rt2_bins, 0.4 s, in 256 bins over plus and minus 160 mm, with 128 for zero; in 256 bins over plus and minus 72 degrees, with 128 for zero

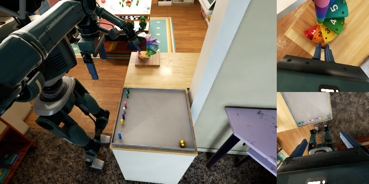R 332 -120 469, 0 0 -100, 0 -100 0, 110. L 402 517 144, 32 17 -93, 48 -88 0, 12. Base. Camera 531 -546 801, -10 67 -74, 99 10 -4

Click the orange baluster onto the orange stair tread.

0 128 128 128 128 128 128 0 128 135 128 128 128 130 255 128 128 128
